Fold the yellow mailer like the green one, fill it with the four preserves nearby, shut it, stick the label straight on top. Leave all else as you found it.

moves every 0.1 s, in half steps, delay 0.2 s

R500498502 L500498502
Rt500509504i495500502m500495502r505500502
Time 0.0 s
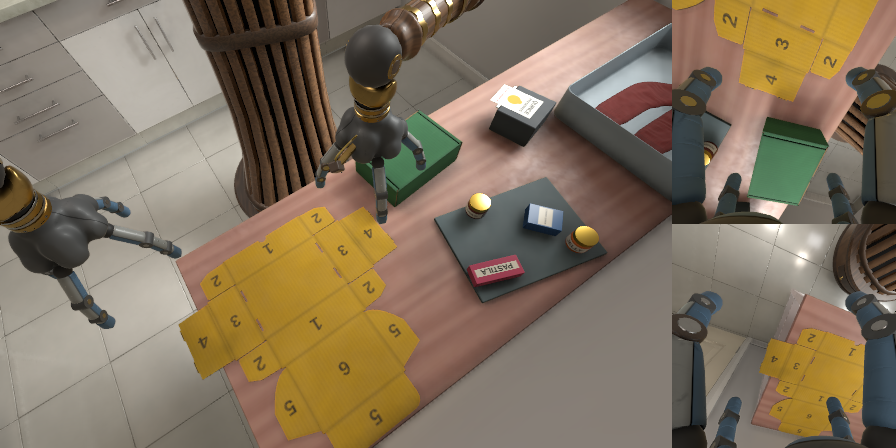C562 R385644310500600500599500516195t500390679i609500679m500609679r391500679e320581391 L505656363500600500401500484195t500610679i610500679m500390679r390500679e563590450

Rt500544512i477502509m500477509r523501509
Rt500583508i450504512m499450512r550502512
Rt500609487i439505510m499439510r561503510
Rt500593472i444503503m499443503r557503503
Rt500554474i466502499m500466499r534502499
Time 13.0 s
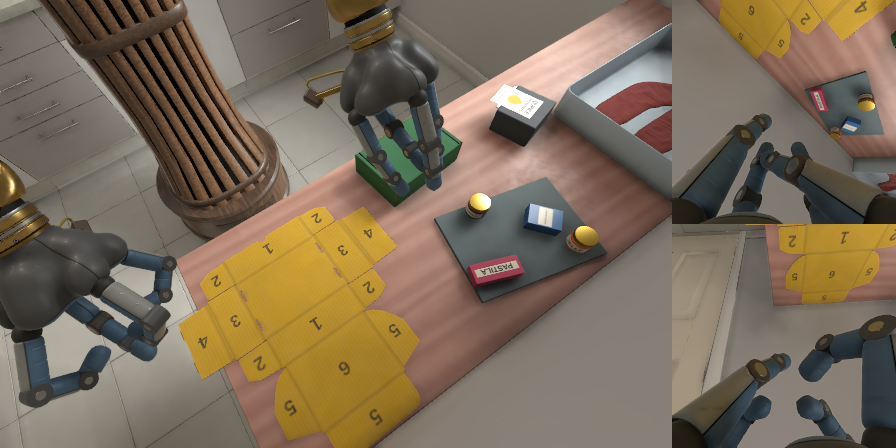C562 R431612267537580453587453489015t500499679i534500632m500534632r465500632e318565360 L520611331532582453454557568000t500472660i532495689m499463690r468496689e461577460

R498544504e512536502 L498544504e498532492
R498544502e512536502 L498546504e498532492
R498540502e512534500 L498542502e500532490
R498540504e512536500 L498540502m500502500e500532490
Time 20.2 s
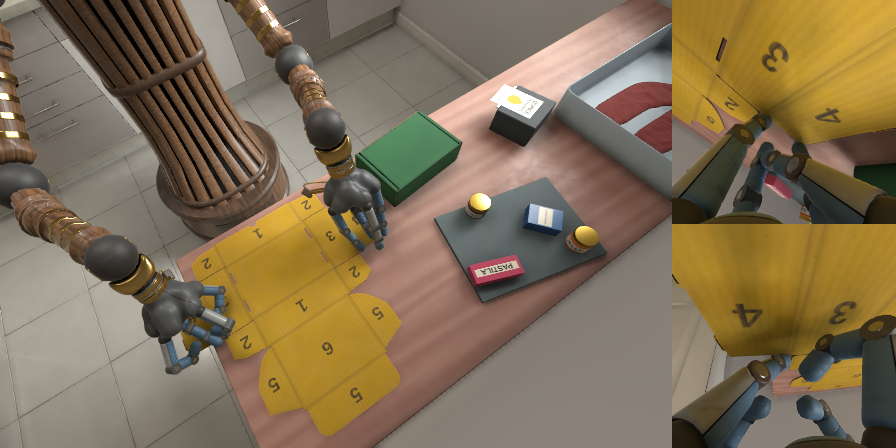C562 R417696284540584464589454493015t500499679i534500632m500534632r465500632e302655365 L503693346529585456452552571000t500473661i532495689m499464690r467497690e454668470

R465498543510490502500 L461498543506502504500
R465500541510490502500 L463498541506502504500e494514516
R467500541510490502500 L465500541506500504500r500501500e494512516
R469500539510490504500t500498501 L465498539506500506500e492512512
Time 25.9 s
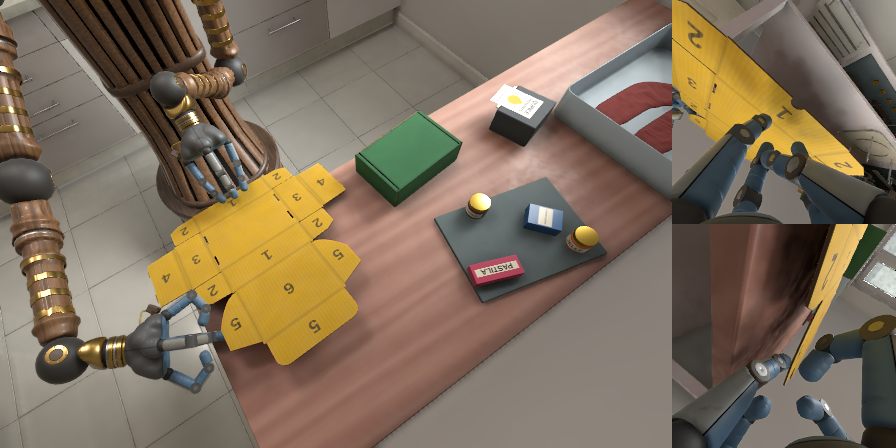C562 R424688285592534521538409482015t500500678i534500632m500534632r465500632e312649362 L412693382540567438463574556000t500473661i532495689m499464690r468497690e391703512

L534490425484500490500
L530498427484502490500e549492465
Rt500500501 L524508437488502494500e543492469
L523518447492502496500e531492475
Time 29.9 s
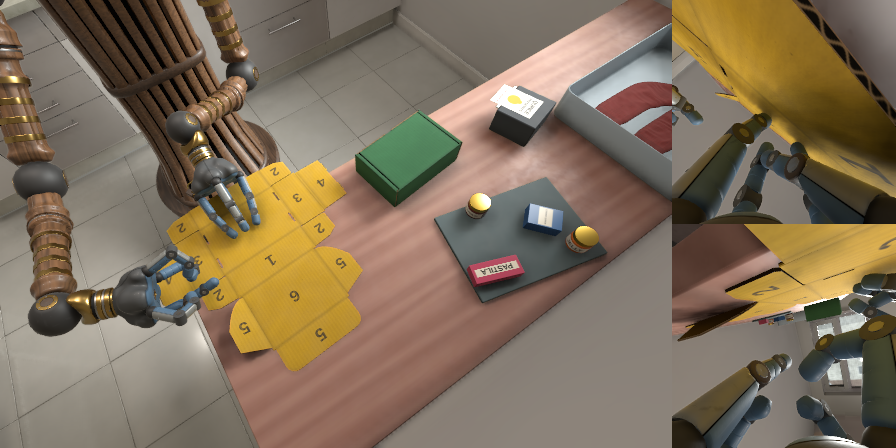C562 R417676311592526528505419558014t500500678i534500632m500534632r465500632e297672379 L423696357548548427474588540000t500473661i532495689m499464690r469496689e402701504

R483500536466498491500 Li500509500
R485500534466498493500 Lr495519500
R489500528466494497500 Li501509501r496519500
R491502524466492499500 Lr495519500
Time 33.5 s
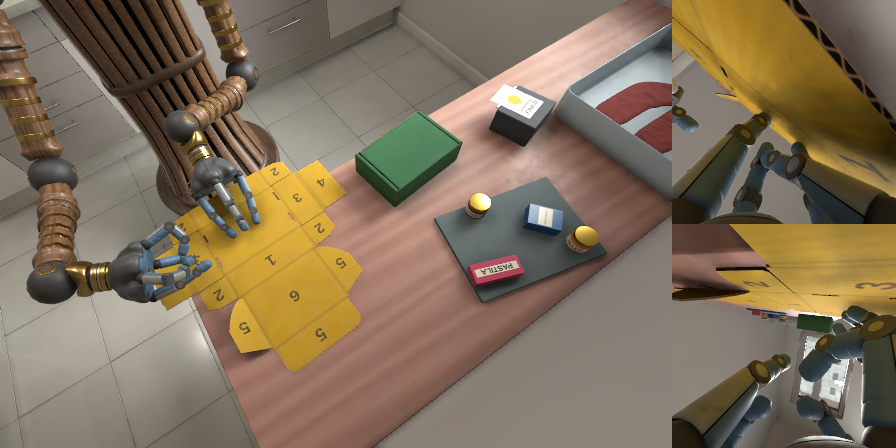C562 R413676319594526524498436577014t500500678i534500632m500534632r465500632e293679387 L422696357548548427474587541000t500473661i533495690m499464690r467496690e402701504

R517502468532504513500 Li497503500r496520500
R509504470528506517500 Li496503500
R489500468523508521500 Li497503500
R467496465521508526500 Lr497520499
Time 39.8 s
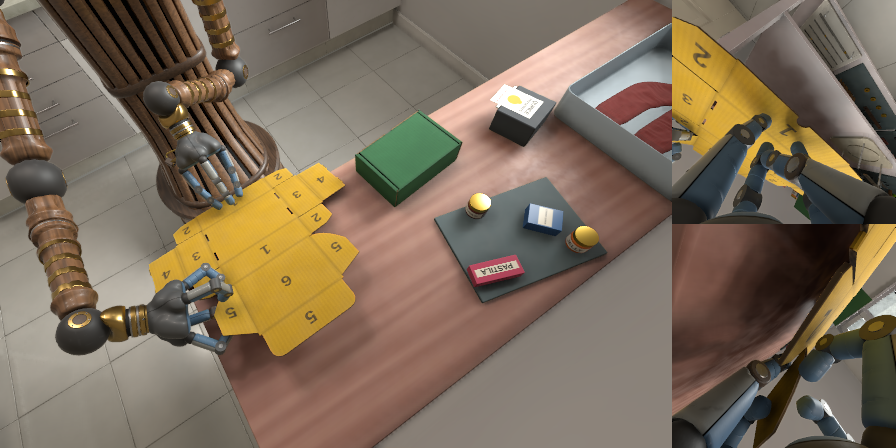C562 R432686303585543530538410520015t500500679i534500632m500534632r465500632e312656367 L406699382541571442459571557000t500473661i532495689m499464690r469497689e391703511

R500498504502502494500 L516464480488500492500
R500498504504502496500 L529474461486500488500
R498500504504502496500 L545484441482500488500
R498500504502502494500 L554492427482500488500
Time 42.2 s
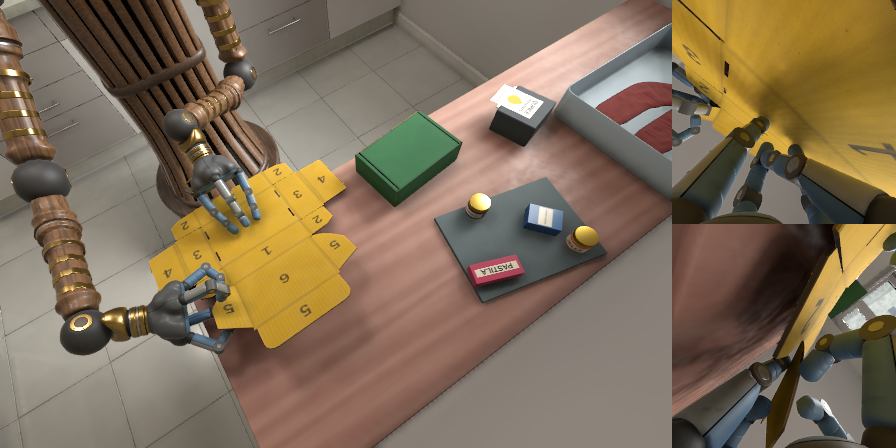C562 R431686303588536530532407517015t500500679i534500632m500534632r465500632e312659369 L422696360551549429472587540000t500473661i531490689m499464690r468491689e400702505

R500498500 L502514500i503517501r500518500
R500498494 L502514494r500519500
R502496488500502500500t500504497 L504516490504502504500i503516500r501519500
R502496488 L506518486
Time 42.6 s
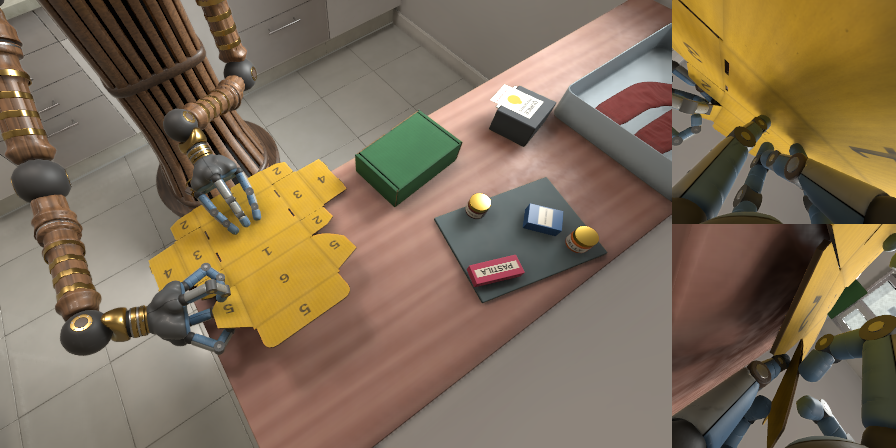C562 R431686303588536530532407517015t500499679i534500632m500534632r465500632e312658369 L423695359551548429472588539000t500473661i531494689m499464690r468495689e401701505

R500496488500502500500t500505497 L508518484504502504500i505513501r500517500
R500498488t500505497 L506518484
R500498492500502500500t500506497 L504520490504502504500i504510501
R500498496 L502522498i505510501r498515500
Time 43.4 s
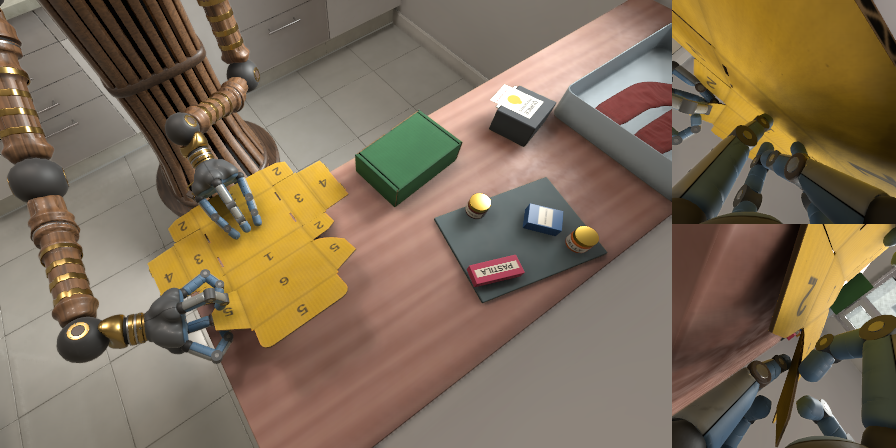C562 R431686299589536528532407516014t500501678i534500632m500534632r465500632e314656367 L424696356550548428473588539000t500473661i530496689m499464690r468496690e403701502

Rt500503498
Li507510502
Li506510502r497517500
R502500502 Li507510502
Rt500503499 Li508509502r496518499
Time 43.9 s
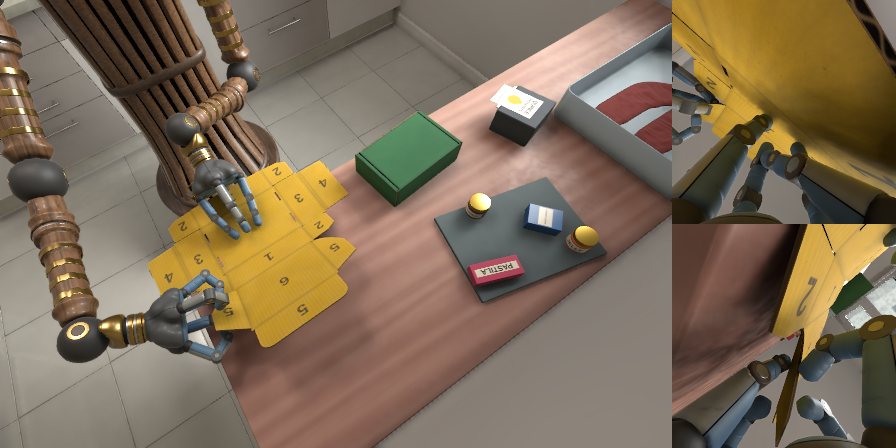C562 R432686299589536528532407516014t500501678i534500632m500534632r465500632e314656367 L424696356549548427473588540000t500473661i530495689m499464690r468495690e403701502

Li509509502r497518499
Rt500502499
Li510509502
R500496508498498498500 Li513509502r496518500
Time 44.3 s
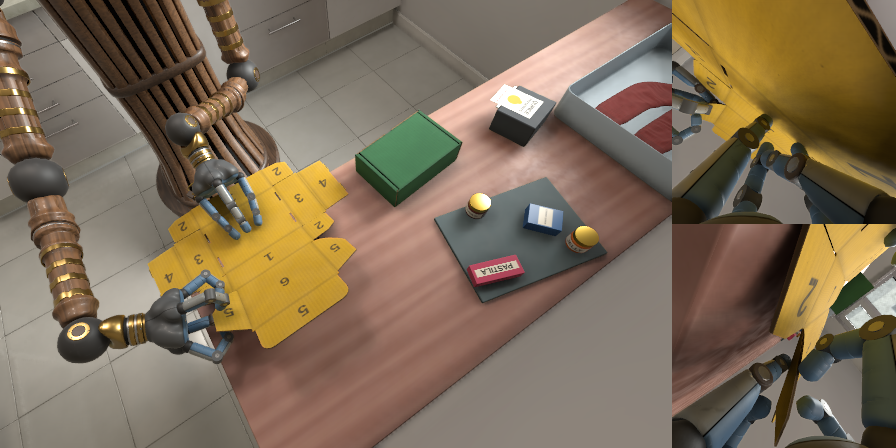C562 R432686299589536528532407516014t500501679i534500632m500534632r465500632e314655367 L424696356549548427473588540000t500473661i531495690m499464690r468496689e403701502

R493486528490494490500
R487476546482490484500 Li510510501r495519501
R485478546476488483500
R485482536472488483500e474530521 Li507510500
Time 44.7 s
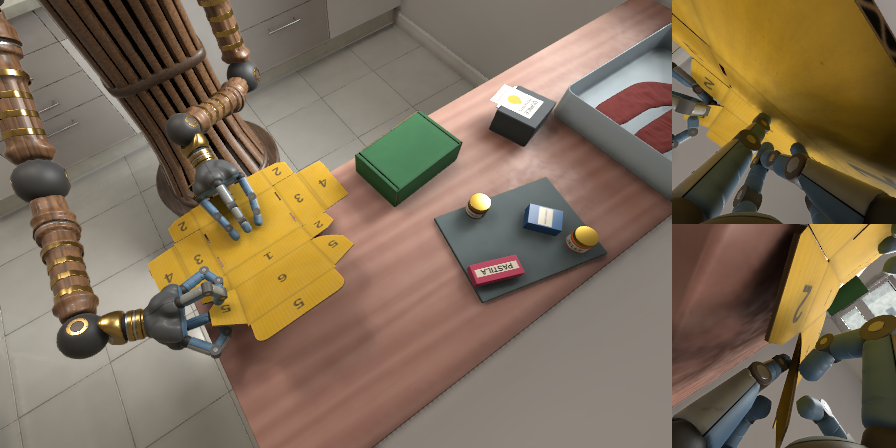C562 R430684304590532529526406524014t500500679i535500633m500534632r465500632e310661371 L424696356550548428473588540000t500473661i533495690m499464690r468495689e403701502

R485486530472490483500e476524519 Li509509501r497519500
R485488526470490485500e482524520 Li507509500r499520500
R485488528468490487500t500501499e485526522 Li508509500
R483486528468492487500e483526522 Li510509500
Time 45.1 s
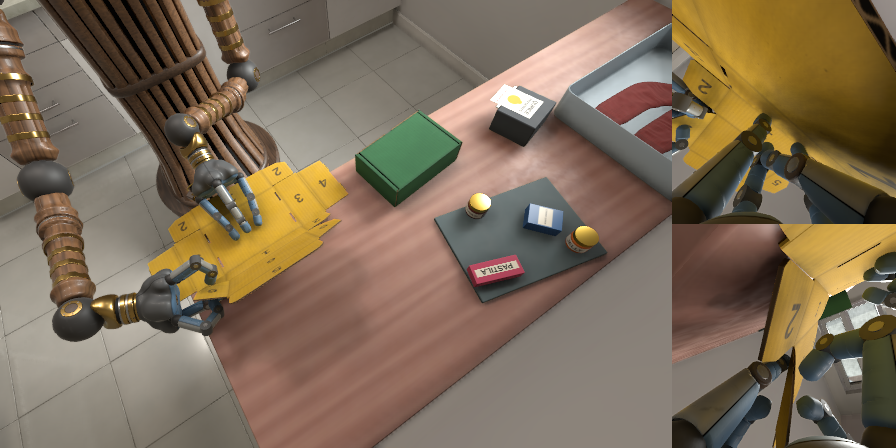C562 R427680310592528529511412547014t500500679i535500633m500534632r465500632e305668376 L424696356550548428473588540000t500473661i532495690m499464690r468495689e403701502

R483488528470494487500 Lr498520500
R483490528468494487500 Li511509500r498520499
R483492530468494489500 Li509509499r496521500
R483496532468496489500 Li502509498
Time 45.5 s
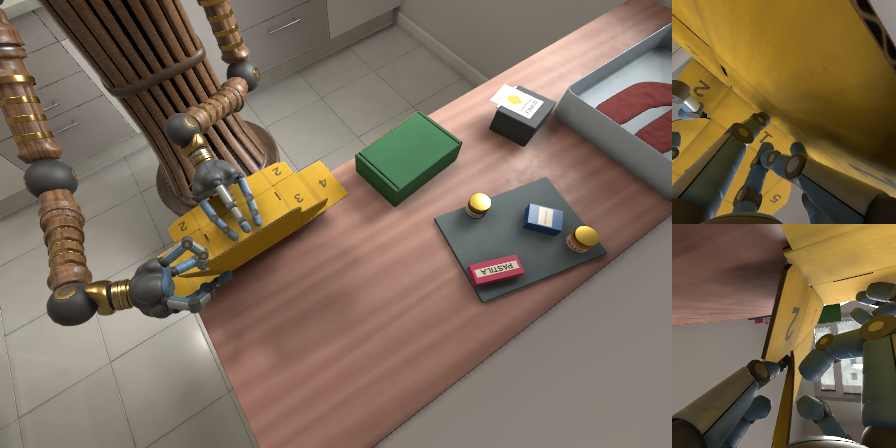C562 R423677315593526527502424565015t500500679i535500633m500534632r465500632e301673381 L424696356550548428473588540000t500473661i536495689m499464690r469495690e403701502

R483498532466496489500t500502499 Li505509500r496521500
R481498534466498491500 Li503509501r495521500
R481500532468498493500 Li503509502r497522499
R485502528466496495500t500502499 Li502509502r494522500
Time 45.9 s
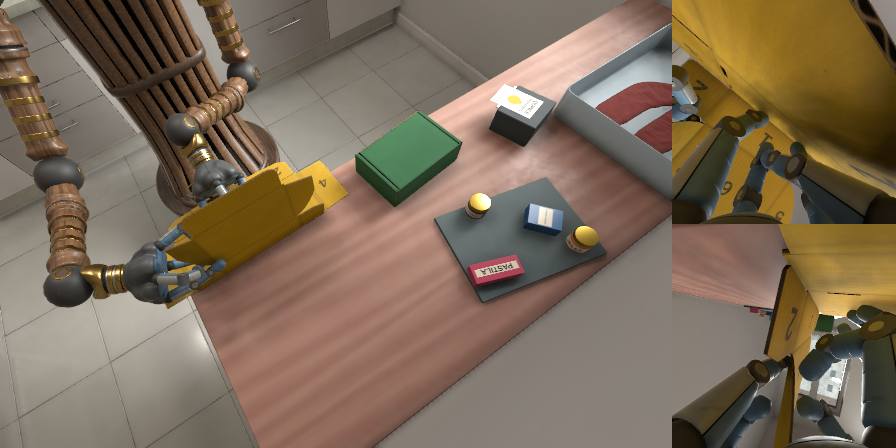C562 R418676323594524522494447585015t500500679i535500633m500534632r465500632e296682392 L424696356550548428473588540000t500473661i538495688m499464690r469495690e404701502

R487502524466494497500 Li502508502r495522499
R487504522466494497500 Li502508502r496522499
R490506520466494497500 Li501508502r497522499
R492506516468494497500 Lr499522499
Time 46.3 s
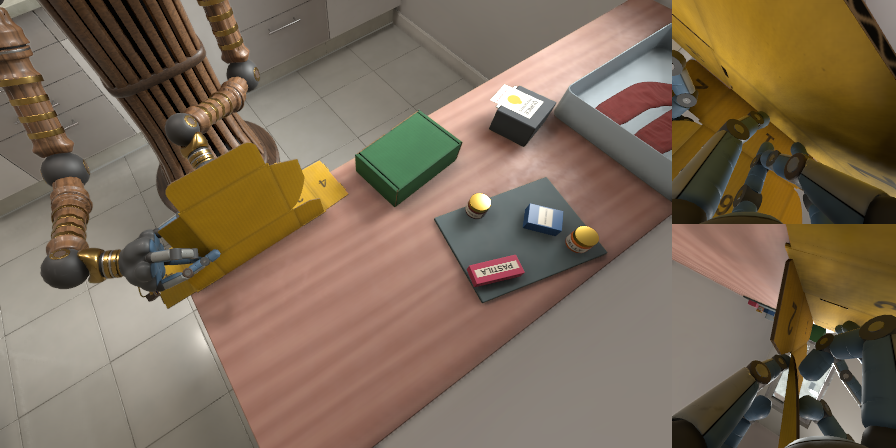C562 R415677328595526518489472595014t500500678i535500633m500534632r465500632e294687399 L424696356549548427473588540000t500473661i536495689m499464690r467496689e403701502

R494502510480496498500 Li500508501r497522500
Rt500501500
Li500508500r500523499
R502500500 Li500508500r498523499
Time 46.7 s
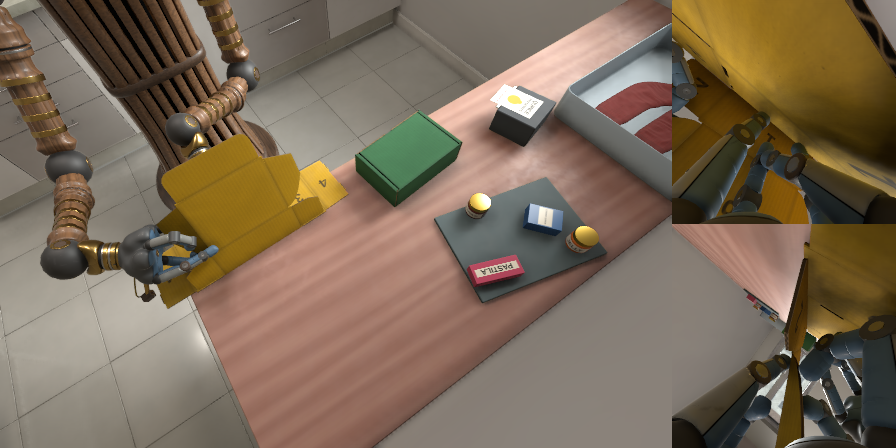C562 R414677330595527517486487598014t500500679i535500633m500534632r465500632e293689402 L424696356549548427473588540000t500473661i535495690m499464690r467496690e403701502

R502500502498498500500e494496492 Li499508500
R498502506486498500500t500499500 L500520504r499523499
R494504510474498499500 L498520506i498508499
R492504514470498499500 L496518508i499508499r499524499
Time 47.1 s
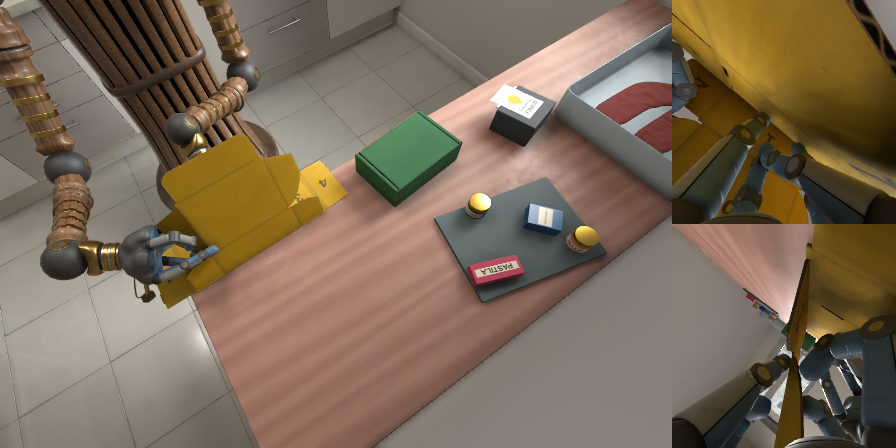C562 R413678330595528516485492599014t500500679i535500633m500534632r465500632e292689401 L424696356549548427474588540000t500473661i535495690m499464690r467496690e403701502

R490504514468496499500t500501499 L496518510i498508499r499524499
R490506514468496501500t500502499 Li496508499
R490508516470498501500t500503498 Li497508499
R490508516470500503500i500500499 Li496508499r499525499
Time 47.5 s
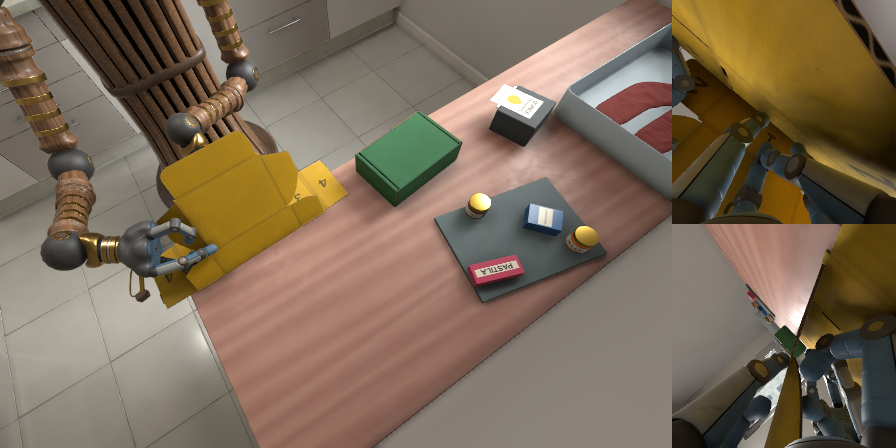C562 R411679332594531511483516597016t500498679i534500632m500534632r465500632e291692407 L424696356549547427474588540000t500473661i536495690m499464690r468495690e402701503

R490510518468502505500t500504498 L496518508
R488512518468504505500 Li495508499
R488510518470502505500
R494506512482500502500 Lr498526499
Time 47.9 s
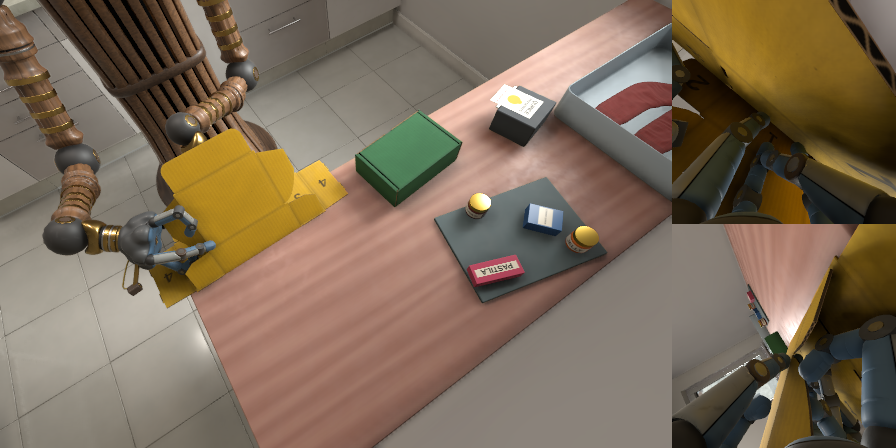C562 R409682336594535502484539591015t500499679i534500632m500534632r465500632e291696416 L423696356549547427474588540000t500473661i535495690m499464690r468495690e402701503

R500502504498500500500t500504498 Li495508499m500503500r497526499
R506496494516498498500 Li495508499m500503500r496526499
R512488486530498497500 Lt500499499i494508499m500504499
R514486484534498495500t500503498 Lt500499499m500504499r497526498
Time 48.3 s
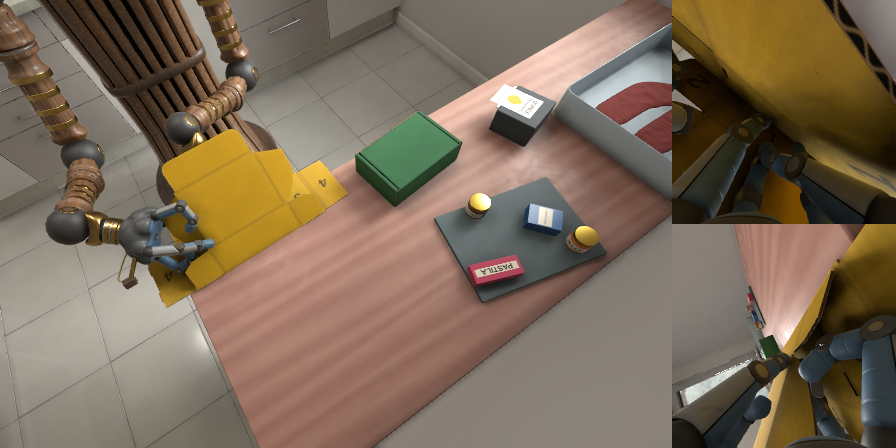C562 R408682337594535500484544588015t500499679i534500632m500534632r465500632e291697419 L423696356549547427474588540000t500473661i533495689m499464691r468496690e402701503

R512488486536496495500 Lt500499499m500503499r497526498
R512488486536498497500 Li496508500m500503499r496526498
R514490488534502499500i500500501
R510492490534504499500 Lr495526498
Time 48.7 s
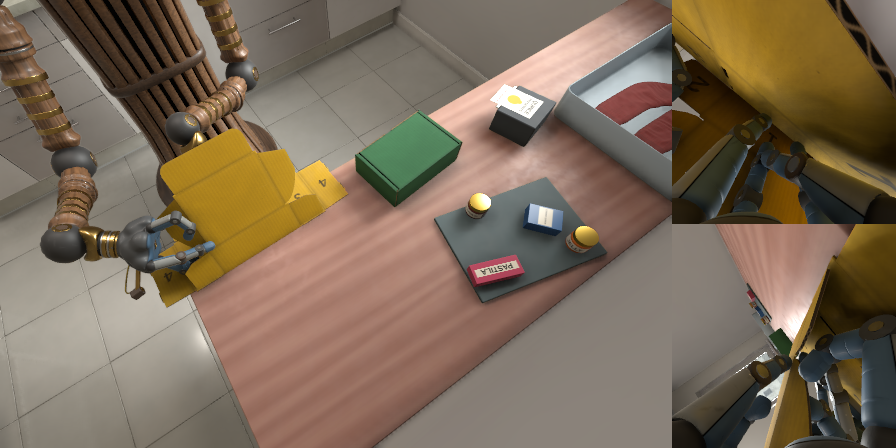C562 R411680333594531511483519597013t500502678i534500632m500534632r465500632e291693409 L423696356549548427474588540000t500473661i532495689m499464690r469496690e402701503

R510492490534504501500t500500501 Li493508498m500502500r494526498
R510494490534504501500 Li491508498r494526498
R510494488534504501500t500499500 Lr493526498
R512494486534506503500t500504497 Li495507498r492526498
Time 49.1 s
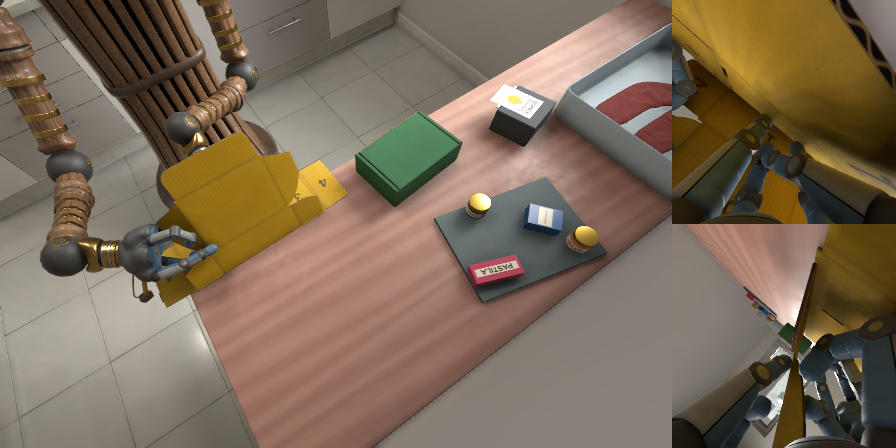C562 R413678330595528517486489598013t500501679i534500632m500534632r465500632e293689402 L423696356549548427474588540000t500473661i529495689m499464690r470496690e402701503

R514494486534506503500t500503498e501484474 Li502507500r490526498
R514494484534506503500t500499500 Li505506500r491526497
R512496480534506503500 Li508506501r488527499
R515498478532504505500t500497501 Li510506501r494527499
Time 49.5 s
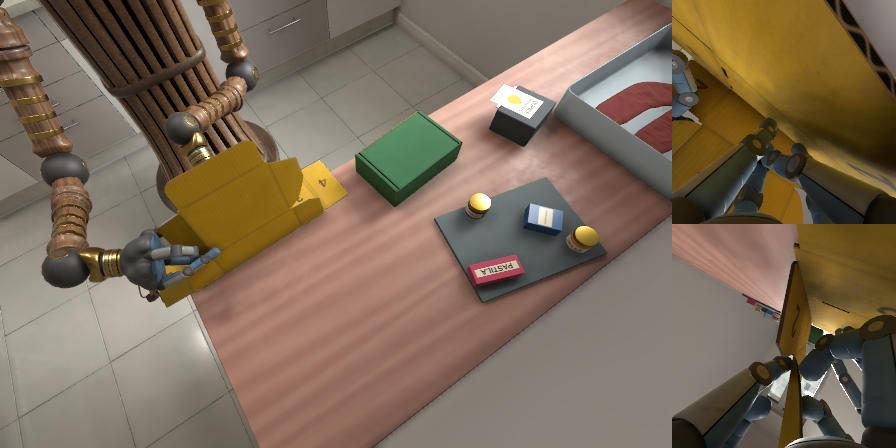C562 R416677326595525520490463592012t500502677i534500632m500534632r465500632e294685396 L423696356549548427474588540000t500473661i523496688m499464691r466496688e402701503

R519498476532502507500 Li511506501r496527500
R519498472532502509500 Li512505501
R519502472532502509500t500501500 Li512505501r497527500
R517502474532502511500 Li510505501
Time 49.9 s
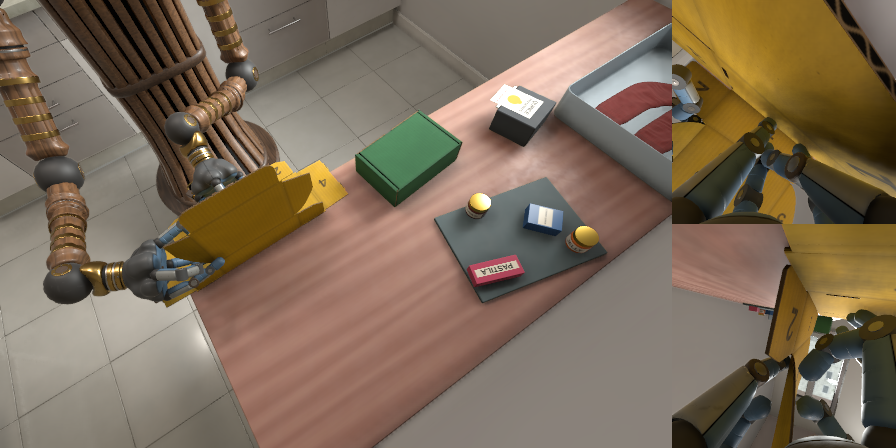C562 R420676321594524525495440580015t500499679i534500632m500534632r465500632e297680388 L423696356549548427474588540000t500473661i526496688m499464691r466496688e402701503

R511502476532504513500 Li506505500
R495496472530506515500 Li507504501r491527500
R479490468526504519500 Lt500500499i507504502m500503499r492527500
R463480469523504525500 Li506504502
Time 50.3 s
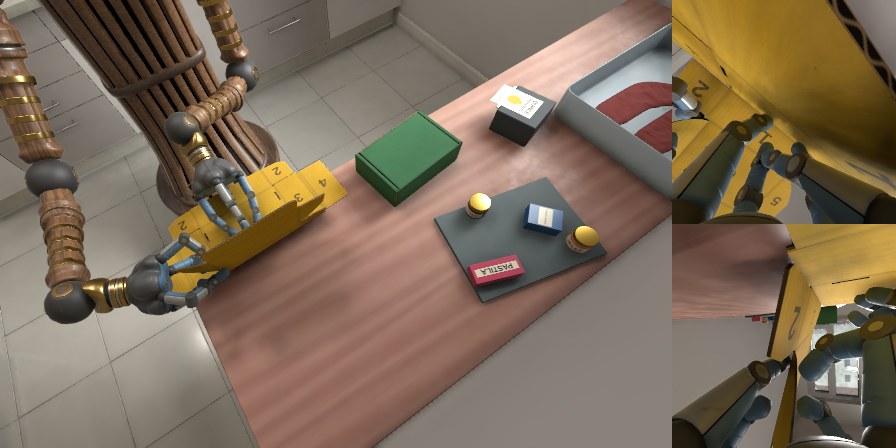C562 R422677314592527529503421562015t500500679i534500632m500534632r465500632e300673380 L423696357550548428474588540000t500473661i531496687m499464691r468496689e402701503

R453474471519506528500 Lt500499499i507504502m500503499
R443480475517506530500e469464465 Lt500498499i504504502r494527500
R437488478515508532500 Li505504502
R437494478511510532500 Li503503502r497527499
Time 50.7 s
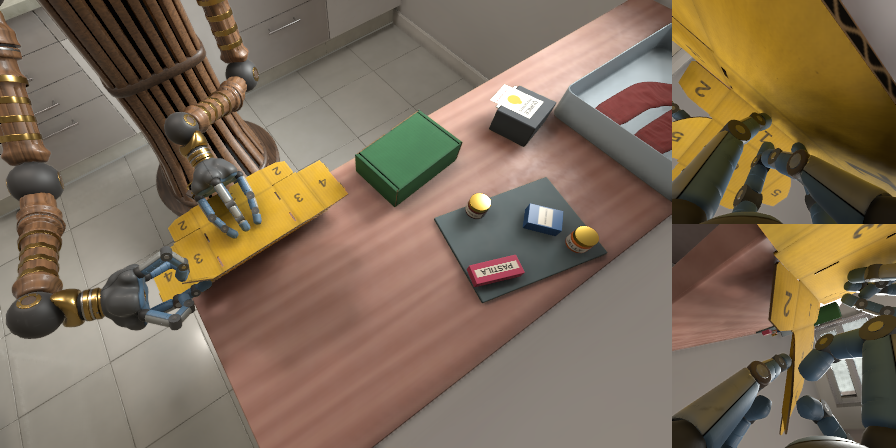C562 R411673308586540530523415548014t500500679i534500632m500534632r465500632e296665373 L423696357550548428474588540000t500474661i533496688m499465690r467496689e402701503

R441500479509512532500 Lt500500499i501503501m500502500r496527499
R446504483509514532500 Lt500499499i500503501
R450508487509516530500 Li502503501
R458506497507518528500 Lm500503499r494527499
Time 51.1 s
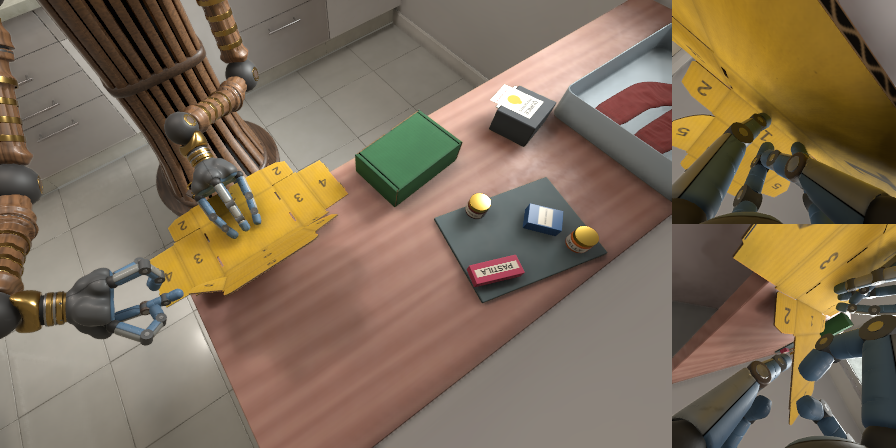C562 R397674302577558526547420537014t500500679i534500632m500534632r465500632e289661369 L423696357550548427474588540000t500474661i533495689m499464690r468496690e402701503

R464504507503522528500 Lt500499500i503503501r493527499
R467500523503524526500
R469500537503524524500e472516515 Lt500499499r495527498
R473500547503522526500 Lt500498498m500502500
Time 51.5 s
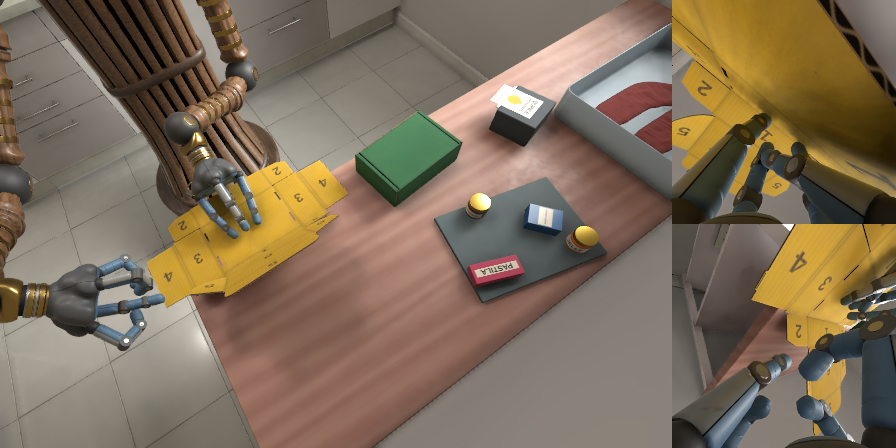C562 R388675303568572516568431525014t500500679i534500632m500534632r465500632e284663370 L423696357550548427474588540000t500473661i533495690m499465690r467496690e402701503

R479498551505520524500 Lt500498498r496528498
R489500536502512514500 Lm500502500r497528498
Lm500504499
R502500502502500502500 Lt500498498i502503501r498528498
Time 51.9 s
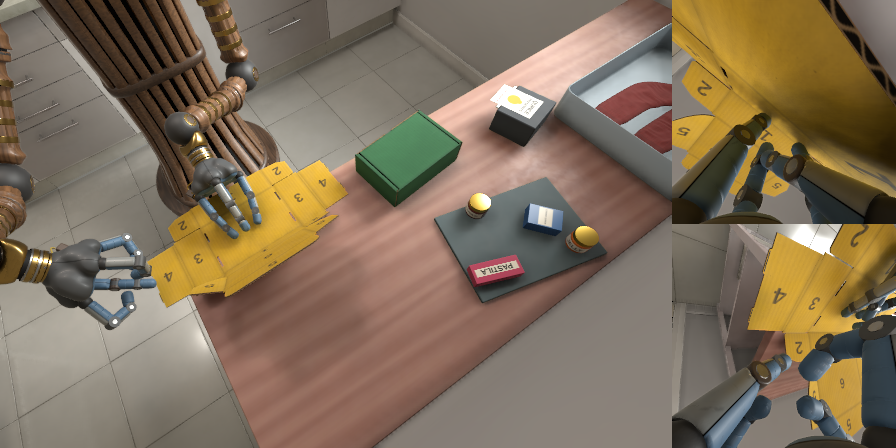C562 R382676312557581507581442512014t500500679i534500632m500534632r465500632e280667374 L423696357550548427474588540000t500472661i533495690m499463691r467496689e402701503

hold
Li501503501m500503499r497528499
Rm500500501r501500501 Lt500499499m500502499
Rt500505498i496501512m500496513r504500513 Li498503499r498528499
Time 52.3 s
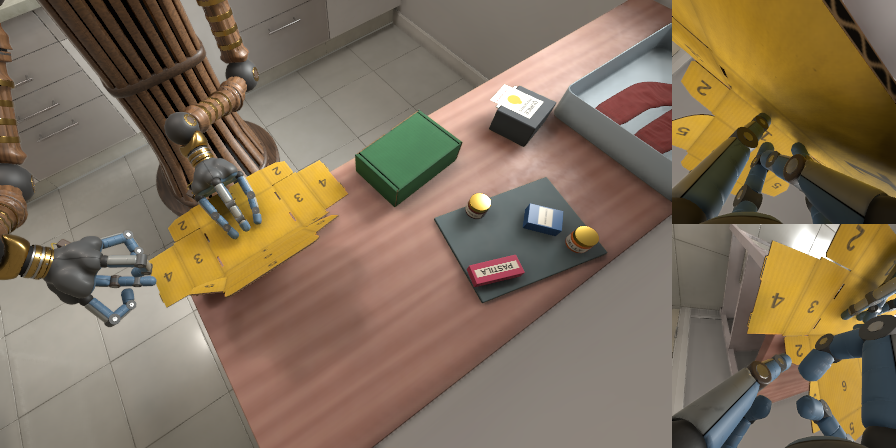C562 R382676312557582508581443511014t500500679i534500632m500534632r465500632e280666374 L423696357550548428474588540000t500472660i533495690m499464690r467496689e402701503

Rt500513493i492502535m500492535r508501535 Li502503500
Rt500517489i495504549m499495549r505503549 Li495503498m500505499r497528499
Rt500519487i505504542m499505542r499503541 Li507503501m500506499r496528499
Ri500503521m499500521r500502521
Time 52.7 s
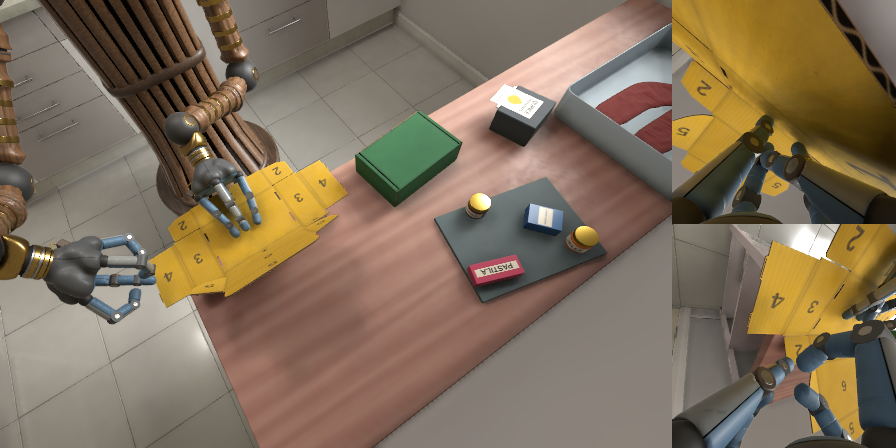C562 R382676312557582508581443512000t500512672i531502668m500530667r469501668e280666374 L423696357550548428474588540000t500472660i527495689m499465690r468496690e402701503

Li512502502m500501500
Rt500508494r505501500 Lt500500499i513502502m500501500r494528499
Ri498501500m500496500r502501501 Li513502501
R502498508500500502500t500504497m500499500r499500501 L498518502i513501501m500501500r493528499
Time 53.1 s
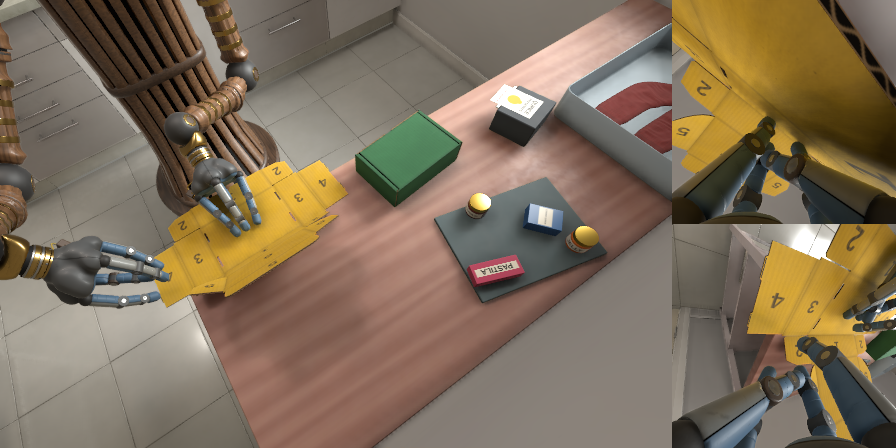C562 R382676312557582508581443512000t500524664i533505689m499533689r468503689e280666374 L423696357550548428474588540000t500473661i526496689m499465690r468496690e402701503

R515500546498504510500t500503497m500498500r499500501 L500510508t500494494i511502500r495528498
R532504583496508520500t500502498 L502502514t500497497r495528498
R550504585497510526500 L500492518t500497498i503501500
R562506569499510528500t500504497m500498500e543478475 L498484518t500504504i496499500
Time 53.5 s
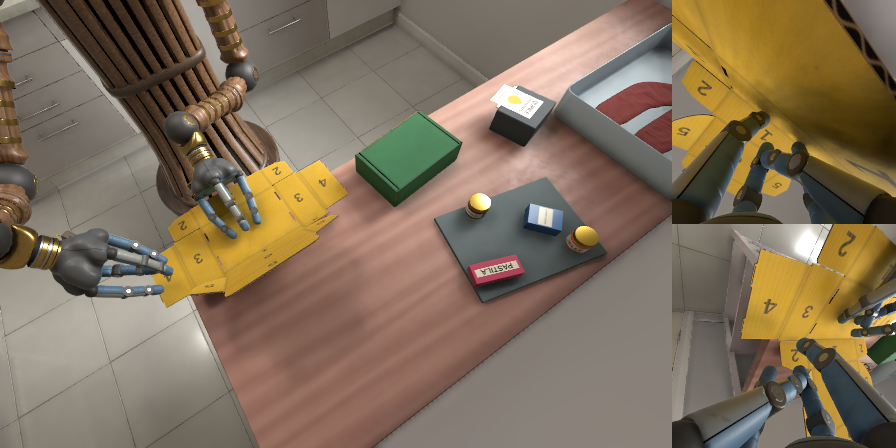C562 R385677321551586505586449510000t500526662i532506689m499534690r468503690e282669376 L423695357549548428474588541000t500472659i538497689m499464690r468500689e402701504

R577510550499506528500t500503497m500498500e549446451 L496476516502498506500t500503503i494498500r496522498
R589514538499504528500t500504496e569434446 L492470516t500501501i494498500r497513499
R591516532501506528500t500503497e581430448 L475472539504498506500t500499499m500503500r498504500
R585520532501508526500t500504497e583432458 L458476565506498506500t500498499r501486502
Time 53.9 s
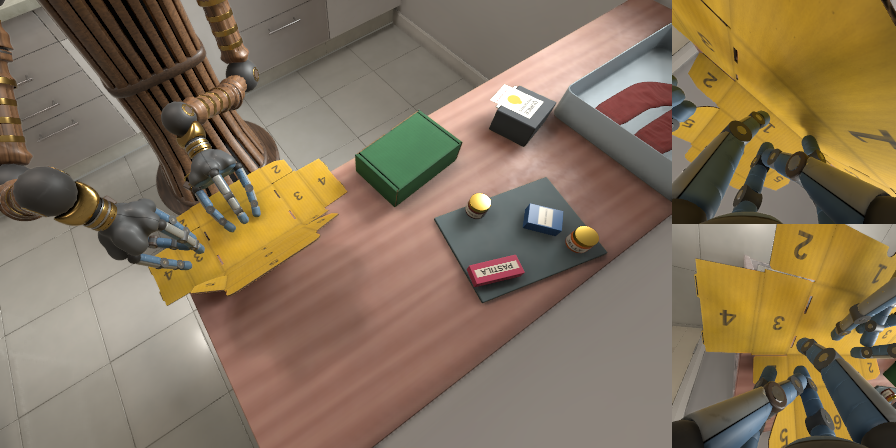C562 R401680332531595501595469505000t500527662i532506689m499535690r468503690e294659367 L422689360549550428472587541000t500475662i534495690m499464690r465523688e402701503

R571524528499516524500t500502498e583450478 L450484577506500504500t500498498m500504499r503478502
R557530527498520520500t500503497e574460488 L448494577504500504500t500499499i499500500m500503499r504479501
R534540517500516514500t500504497e542472491 L450502577504498502500t500496497
R512542504500510506500t500502498e514492498 L450506577504498502500t500496496m500503499r502494499
